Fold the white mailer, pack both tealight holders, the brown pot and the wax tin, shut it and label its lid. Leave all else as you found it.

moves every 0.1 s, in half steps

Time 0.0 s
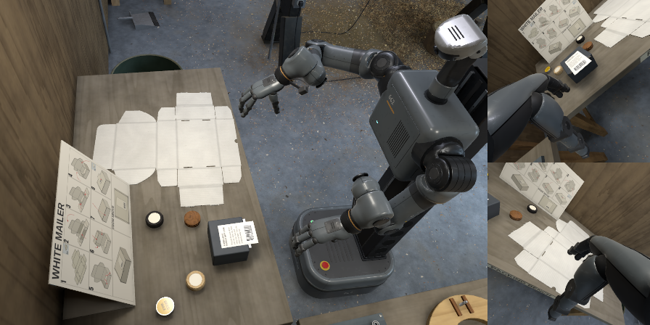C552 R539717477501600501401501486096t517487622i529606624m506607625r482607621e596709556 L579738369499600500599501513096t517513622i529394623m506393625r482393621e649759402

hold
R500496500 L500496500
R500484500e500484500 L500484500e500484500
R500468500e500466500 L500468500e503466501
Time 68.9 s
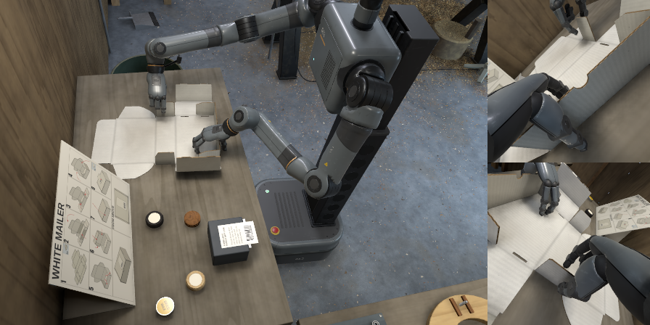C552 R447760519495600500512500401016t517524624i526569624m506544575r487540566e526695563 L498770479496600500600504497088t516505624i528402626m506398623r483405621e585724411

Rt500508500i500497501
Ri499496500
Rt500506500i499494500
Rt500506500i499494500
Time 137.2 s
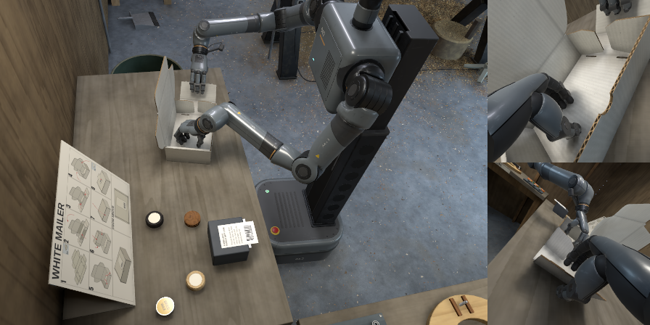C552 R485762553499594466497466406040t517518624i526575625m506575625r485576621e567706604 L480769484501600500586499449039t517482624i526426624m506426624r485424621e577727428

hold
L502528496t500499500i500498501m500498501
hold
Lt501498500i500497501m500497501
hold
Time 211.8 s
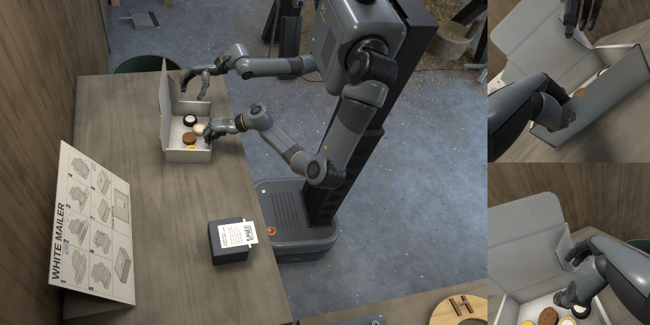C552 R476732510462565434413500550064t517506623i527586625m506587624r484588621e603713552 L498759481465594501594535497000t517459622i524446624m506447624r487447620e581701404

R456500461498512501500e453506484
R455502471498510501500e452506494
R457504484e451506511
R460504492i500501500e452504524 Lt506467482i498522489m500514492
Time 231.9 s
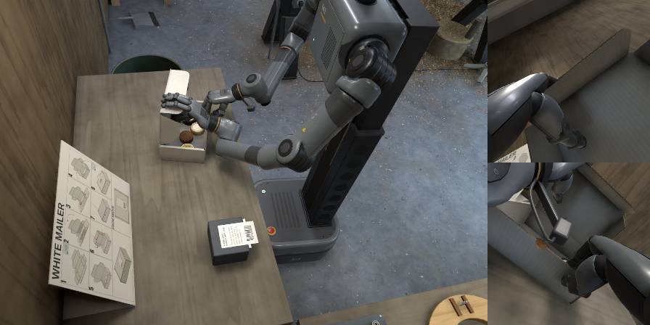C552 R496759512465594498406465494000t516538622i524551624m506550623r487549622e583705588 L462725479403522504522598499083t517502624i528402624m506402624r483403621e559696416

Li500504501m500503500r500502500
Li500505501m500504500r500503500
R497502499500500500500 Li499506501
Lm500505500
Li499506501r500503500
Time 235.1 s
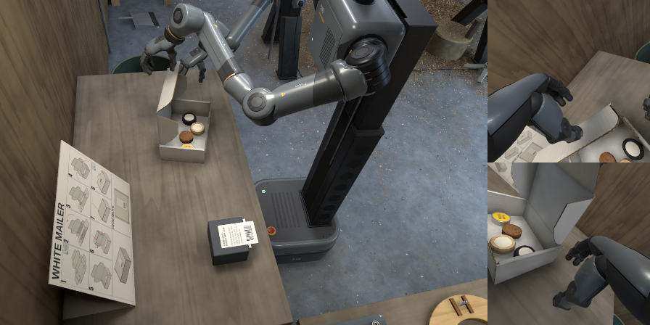C552 R474749545495599484414488450070t516503624i527590625m506590625r484590621e561665616 L453699504506600499600494496052t517488623i527419624m506419624r484419621e533674437

R443534499497480488500e410472468
R460522496499484491500e425472468
R470516497499488494500e439466472 L502500496
R474518499499492494500
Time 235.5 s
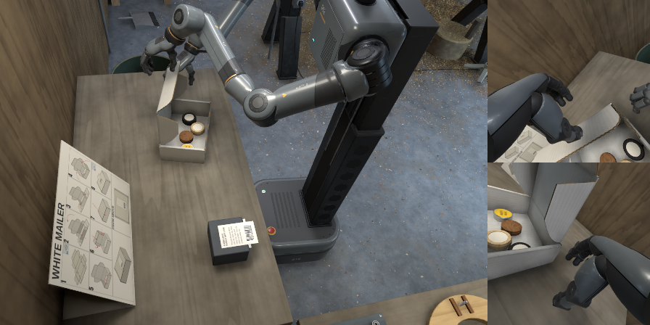C552 R465754545503598482420492441070t516503624i527590625m506590625r484590621e544659610 L453699503505600500600495496052t517488623i527419624m506419624r484419621e533674437

R470518504500492493500
R470516504501492495500
R471514499500492496500
R477532477499490494500
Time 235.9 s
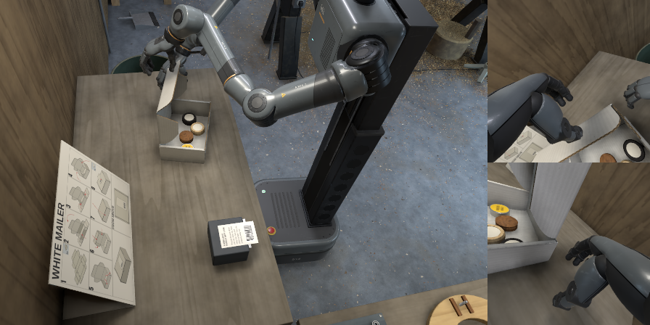C552 R459758545508598482423495436070t516503624i527590625m506590625r484590621e535656603 L453699503505600500600495496052t517488623i527419624m506419624r484419621e533674437

R471544452499490494500
R477538458500494496500
hold
hold
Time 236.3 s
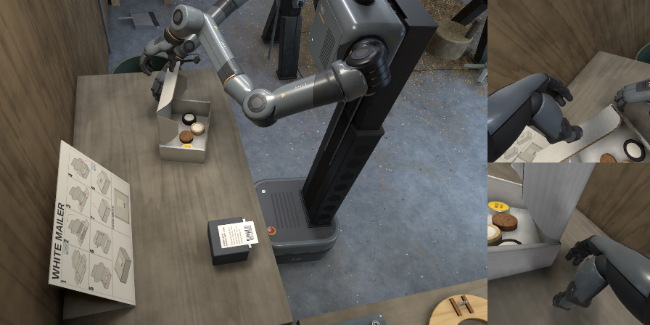C552 R455764538512598482426496433070t516503624i527590625m506590625r484590621e531666594 L453700503505600500600495496052t517488623i527419624m506419624r484419621e533674437

R503498501
hold
hold
hold
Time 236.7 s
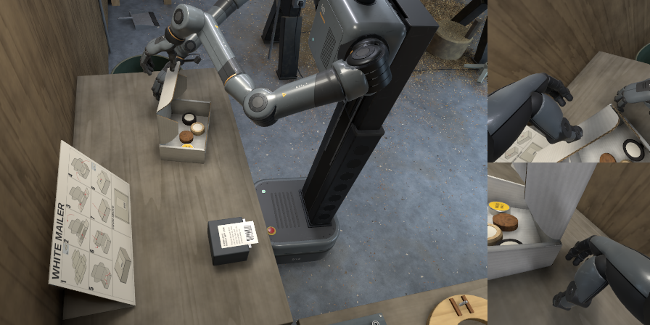C552 R455764539511598482426496433070t516503624i527590625m506590625r484590621e531666595 L453699504505600500600495496052t517488623i527419624m506419624r484419621e533674437

R499502498 L500500500
hold
hold
hold
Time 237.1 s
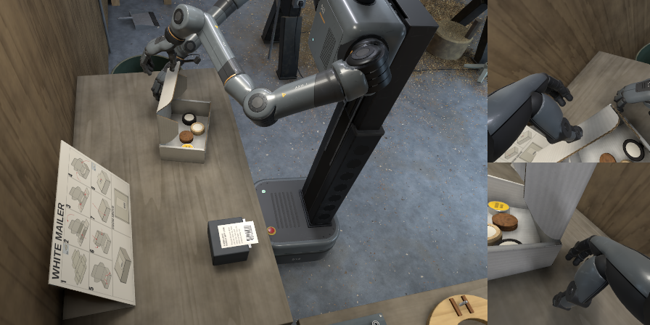C552 R455764538511598482426496433070t516503624i527590625m506590625r484590621e531666594 L453699504505600500600495496052t517488623i527419624m506419624r484419621e533674437

hold
R507506484e491496494 L500508504e498494497
R512510469e488494488 L502518508e497494495
R511508463e487494487 L512522504
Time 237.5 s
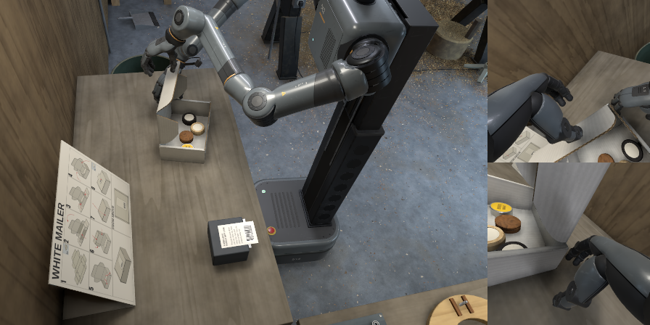C552 R457765534511598482426496433070t516503624i527590625m506590625r484590621e530665593 L454702505505600500600495496052t517488623i527419624m506419624r484419621e533673436

R509502469e489492490 L523522500
R511498479e493490497 L538520498
R513498490e497490502 L553520498
R511500498e499494503 L564526498
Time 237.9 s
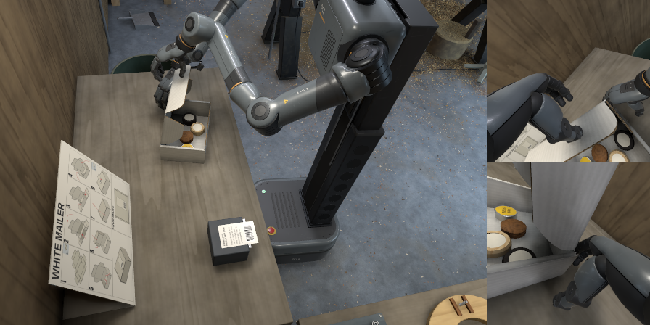C552 R459765531511598482426496433070t516503624i527590625m506590625r484590621e528663592 L463706504505600500600495497051t517487623i527419624m506419624r484419621e536678433

Re498498501 L569530498
L556536499
L535540500
L519540500
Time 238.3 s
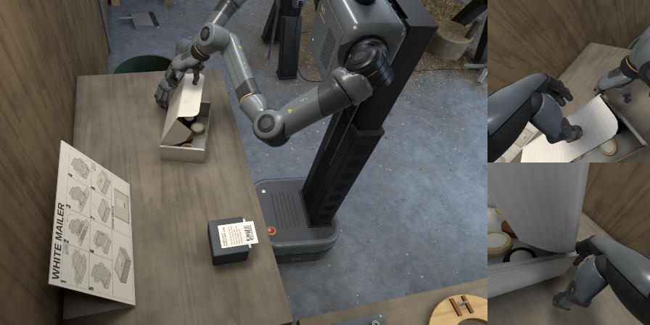C552 R459765531511598482426496433070t516503624i527590625m506590625r484590621e528663592 L473714504505600500600495496051t517487623i527419624m506419624r484419621e542685428

R500500500 L509540499t500502500
L500538500
L493536500
L487534501
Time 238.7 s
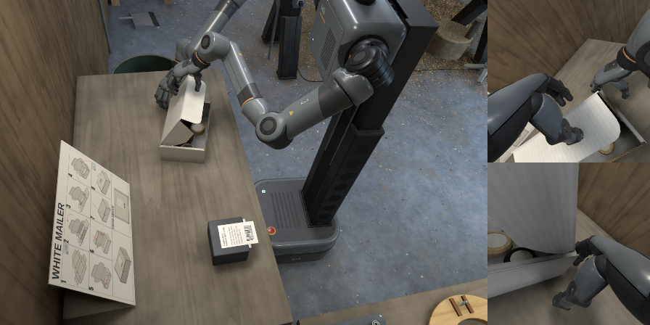C552 R459765531511598482426496433070t516503624i527590625m506590625r484590621e528663592 L473721504505600500600495496056t516491623i527419624m506419624r484419621e544687428

L483534499t500497501
L481532500t501495501
L481530500t501493501
L489528497t501491500
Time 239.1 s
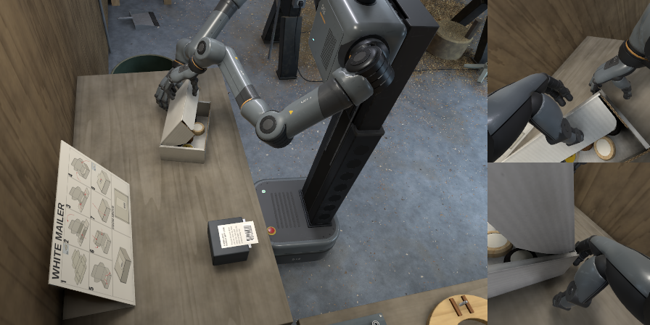C552 R459765531511598482426496433070t516503624i527590625m506590625r484590621e528663592 L470727505506600500600494496056t516492624i527419624m506419624r484419621e544688430

L496526498500500504500t501490500
L499516498t501492500
Lt501494500
hold
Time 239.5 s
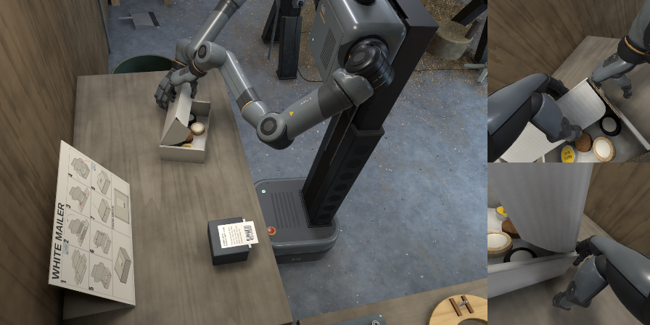C552 R459765531511598482426496433070t516503624i527590625m506590625r484590621e528663592 L470729504504600500600496496051t517486624i527419624m506419624r484419621e545689429

Li500500501
Lt501497500
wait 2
R497500499 Lt501498500
hold
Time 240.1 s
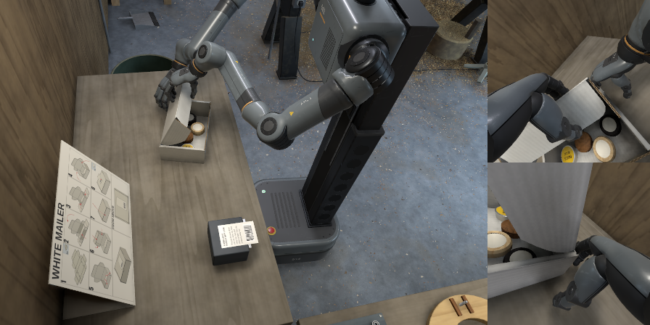C552 R459765531511598482426496433070t516503624i527590625m506590625r484590621e528663592 L470729504504600500600496496051t517486624i527419625m506419624r484419621e545689429

Li500501499
Lt501499499
hold
L506506499501500509500m500500501
L522514498501500525500e524516474
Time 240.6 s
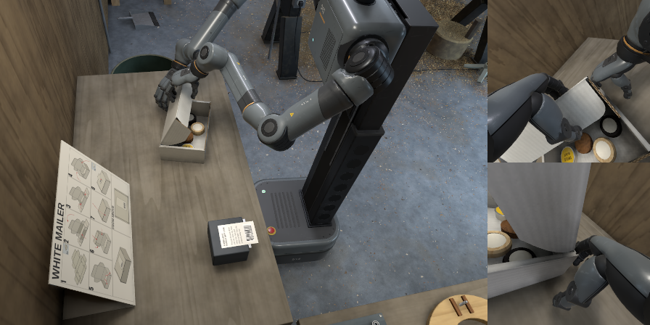C552 R459765531511598482426496433070t516503624i527590625m506590625r484590621e528663592 L471730504499600500600501496052t517487623i527419624m506418625r484419621e546690429

L531518498501500529500
L529518499502500527500t500499501m500501500
L523516500500500523500t500499501i500502500
L521516499499500522500
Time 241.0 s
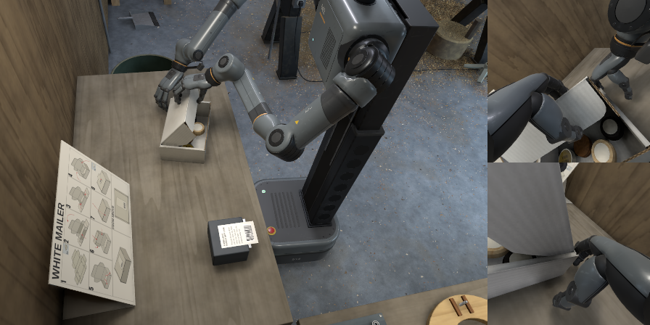C552 R459765531511598482426496433070t516503624i527590625m506590625r484590621e528663592 L476733504480598500598520496054t517488624i527418624m506417625r484419621e552694423

L523520500501500525500i500503501m500503499
L529526499502500531500
L532530499503500536500
L531532500502500534500i500502500m500502499r500502500e528516492
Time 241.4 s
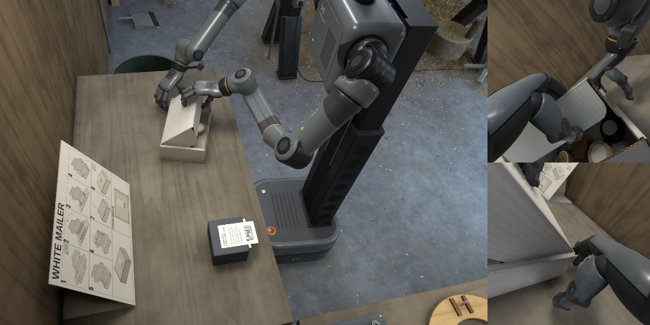C552 R459765531511598482426496433070t516503624i527590625m506590625r484590621e528663592 L482738504458591502591542497054t517488624i527418625m506418625r484419621e559698420

L526532501501500532500t500493499i500504499m500503499r500505500e520512495
L519530500500500528500
L514526501502500522500r500501500
L513520499501500518500t501493500m500503500r500501500
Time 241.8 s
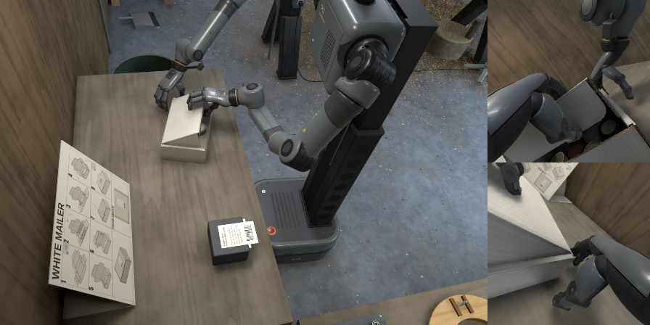C552 R459765531511598482426496433070t516503624i527590625m506590625r484590621e528663592 L485744504441581502581559497051t516486623i527419625m506418624r484420621e563701420

L512514500500500512500i500504500
Lr500501500
L500502500501500502500
Lt501497500i500503500
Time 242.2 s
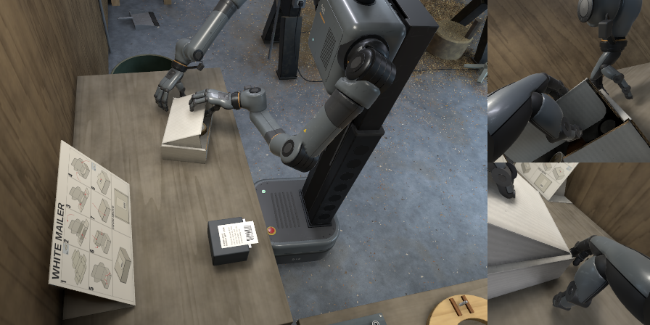C552 R459765531511598482426496433070t516503624i527590625m506590625r484590621e528663592 L486745504438579502579562497050t517486624i527419625m506418625r484420621e564701420

Lt501498500i500502500m500502500
L502500499500500496500t501499500i500501500
L512500500499500482500t500499500m500501500r500501500
L521502499500500469500t500499500i500499500m500499500r500499500
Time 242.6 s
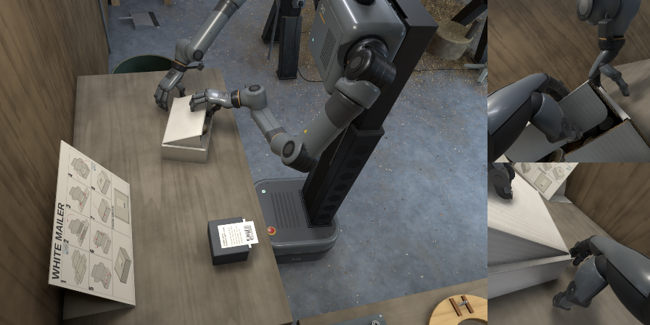C552 R459765531511598482426496433070t516503624i527590625m506590625r484590621e528663592 L487745504446584502584555497053t517488624i527418625m506418625r484419621e565701420

L518506499500500465500t499500500i500499500m500499500r500498500
L512510497498500466500t500501500i500499500m500499500r500498500e496498500
L509512499498500466500t500501500i500499500m500499500r500498500e490496503
L504514500498498466500t500501500i500499500m500499500r500497500e490496506
